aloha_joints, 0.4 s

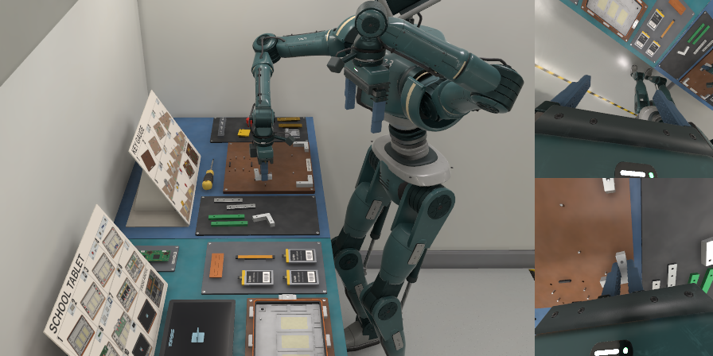R joints 76 43 -108 109 71 -68 -96, 388 -172 55, 0 1 -100, 23 97 0, 13. L joints 159 61 -126 93 -58 115 -151, 359 378 521, 0 0 -100, 0 -100 0, 110. Torso joints 472. Base. Camera 960 1428 1109, -29 -80 -53, -94 34 0
[2.783, 1.070, -2.202, 1.630, -1.016, 2.014, -2.634, 1.00, 1.331, 0.757, -1.879, 1.900, 1.238, -1.189, -1.678, 0.12, 0.472, 0.000, 0.000, 0.000]

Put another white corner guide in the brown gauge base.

[2.783, 1.070, -2.202, 1.629, -1.016, 2.014, -2.635, 1.00, 1.298, 0.767, -1.874, 1.842, 1.226, -1.167, -1.612, 0.00, 0.472, 0.000, 0.000, 0.000]
